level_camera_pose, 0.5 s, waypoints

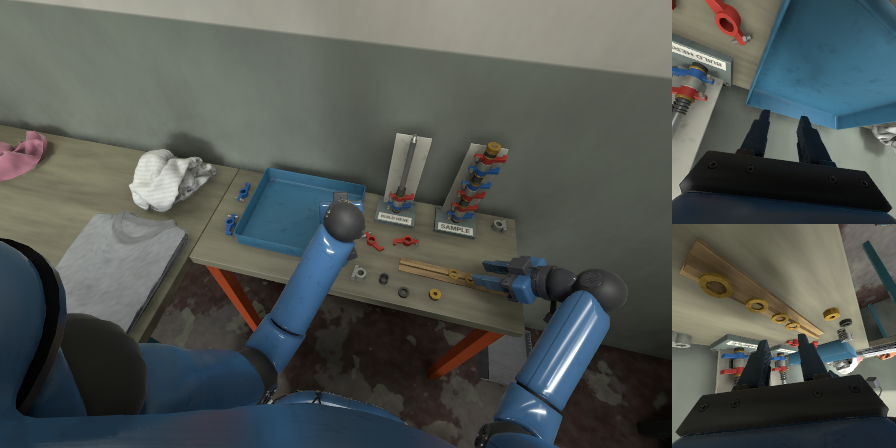R 350 684 335, -50 71 49, -70 0 -72, 39. L 7 638 497, -4 71 71, -100 0 -6, 39. Base. Camera 756, 0 82 57, 100 0 0
R587671334450571549430500428039 L502660374496571571400500494039 B500500500

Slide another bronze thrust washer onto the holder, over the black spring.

R585682337450571549430500429039 L502659374
